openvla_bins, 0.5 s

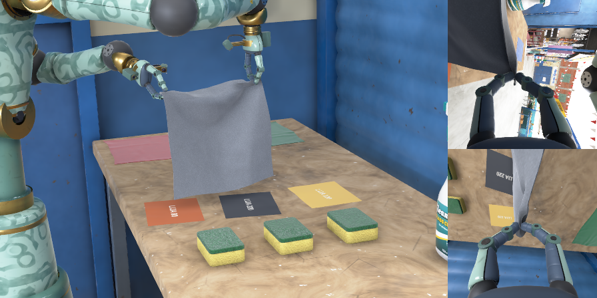R 64 -148 1592, 4 96 28, -46 -23 86, 0, tips 0 -8 95, 0 3 94. L -121 -125 1517, 64 45 -63, 10 -85 -52, 0, tips 0 -3 95, 0 -14 96. Camera 1417, -4 -96 -28

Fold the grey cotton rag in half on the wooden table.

127 125 129 128 128 128 0 128 128 128 128 128 128 128 125 128 128 128 128 0 128 128 128 128 128 128
